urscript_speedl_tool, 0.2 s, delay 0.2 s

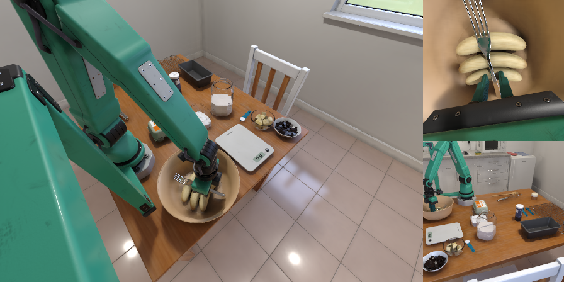R -16 532 212, 0 100 0, 33 0 94, 22. Camera 1330, 0 79 62, 100 0 0

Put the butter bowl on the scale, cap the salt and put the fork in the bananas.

speedl(in_tool([-0.008, 0.042, -0.191, -0.01, -0.03, -0.15]), a=5)
rq_move(204)
